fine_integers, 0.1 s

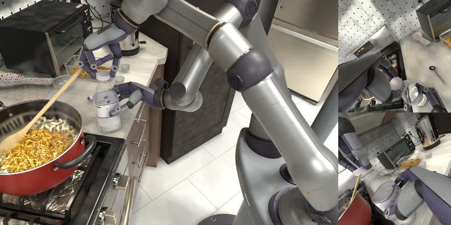R 592 -103 90, 87 34 -35, 36 -93 1, 62, tips 16 9 137, 26 87 138, 6 87 138, -15 85 134. L 602 -97 208, 3 3 -100, -99 -14 -4, 34, tips 14 -26 136, 25 -76 138, 5 -77 138, -11 -28 70. Camera 432 522 579, -3 -77 -64, -100 0 6
59159,-10304,8955,-23813,-4536,-16547,6179,1616,857,13687,2573,8704,13836,550,8667,13779,-1487,8546,13387,60175,-9735,20847,-23341,20330,-80,3396,1372,-2573,13630,2468,-7569,13757,550,-7670,13762,-1100,-2771,7046

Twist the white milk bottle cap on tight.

59211,-10305,8889,-23870,-4445,-16566,4679,1701,1940,13684,2673,8304,13736,550,8343,13759,-1475,8302,13362,60066,-9643,20946,-22616,21316,-85,1936,2122,-4675,13124,2389,-6792,13547,550,-6506,13357,-1088,-2772,7113
